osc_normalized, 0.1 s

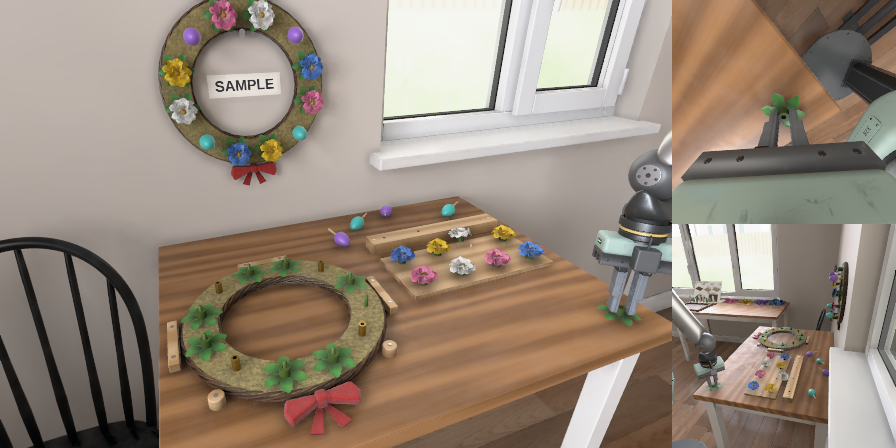R 319 -75 20, -3 17 -98, -98 -18 0, 15. Base. Camera 483 645 454, 42 -79 -45, -88 -47 0

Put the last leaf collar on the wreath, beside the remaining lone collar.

[-0.001, -0.002, 0.042, 0.000, 0.000, 0.000, 1.00, 0.000, 0.000, 0.000]
